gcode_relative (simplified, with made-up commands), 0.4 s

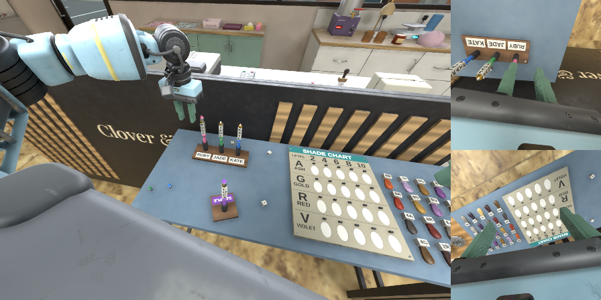R 398 -280 1180, 0 0 -100, 0 100 0, 110. L 512 316 1062, 1 0 -100, -4 100 0, 31. Base. Head 22 47. Camera 145 30 1387, 63 26 -73, 38 -92 0

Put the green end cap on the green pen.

T2 G91 G1 X-73.5 Y29.8 Z-42.5 A-0.2 B0.4 C16.3 S30.6
